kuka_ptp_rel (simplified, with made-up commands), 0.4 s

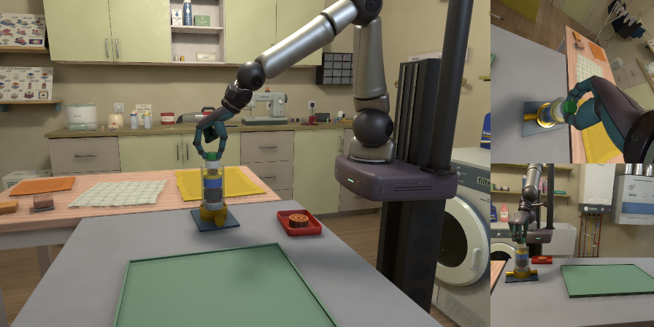R joints -37 19 -29 105 -17 27 43, 560 70 1017, -1 1 -100, 95 -30 -2, 23, tips 14 26 124, 24 63 125, 6 65 125, -10 43 56, -22 42 51. Torso joints 663. Base. Camera 549 941 1187, -9 -97 -22, -100 10 0

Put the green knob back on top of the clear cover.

PTP_REL {A1 -6.98, A2 13.94, A3 -9.02, A4 -15.04, A5 6.99, A6 29.70, A7 33.90}
GRIP(8.7)
SET_thumb({thumb_x 1.1, thumb_y 0.9, thumb_z -1.0})
